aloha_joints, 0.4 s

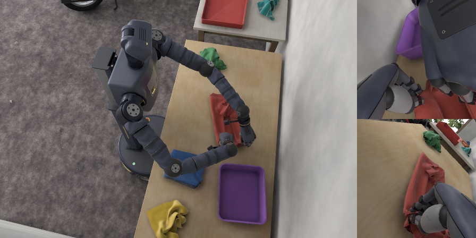R joints 59 35 -72 73 105 -70 -76, 534 -128 838, -1 4 -100, -22 98 4, 0, tips 14 39 124, 21 53 126, 2 49 126, -13 47 122, -28 49 109. L joints 67 -1 -79 42 79 -42 -20, 656 -100 837, 2 -3 -100, -55 84 -4, 0, tips 14 -37 125, 21 -52 126, 3 -52 125, -13 -47 122, -27 -49 109. Torso joints 717. Base. Camera 453 -776 2382, -12 44 -89, 98 21 -2
[1.165, -0.026, -1.386, 0.731, 1.378, -0.740, -0.350, 0.01, 0.014, -0.037, 0.125, 0.021, -0.052, 0.126, 0.003, -0.052, 0.125, -0.013, -0.047, 0.122, -0.027, -0.049, 0.109, 1.033, 0.611, -1.254, 1.281, 1.825, -1.215, -1.331, 0.00, 0.014, 0.039, 0.124, 0.021, 0.053, 0.126, 0.002, 0.049, 0.126, -0.013, 0.047, 0.122, -0.028, 0.049, 0.109, 0.717, 0.000, 0.000, 0.000]

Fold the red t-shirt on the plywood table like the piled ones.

[1.199, 0.043, -1.382, 0.854, 1.361, -0.796, -0.288, 0.00, 0.020, -0.075, 0.105, 0.019, -0.030, 0.116, 0.005, -0.041, 0.120, -0.013, -0.047, 0.122, -0.027, -0.049, 0.109, 1.063, 0.619, -1.246, 1.350, 1.816, -1.229, -1.250, 0.00, 0.020, 0.072, 0.107, 0.019, 0.029, 0.115, 0.005, 0.039, 0.120, -0.013, 0.048, 0.122, -0.028, 0.050, 0.109, 0.717, 0.000, 0.000, 0.000]
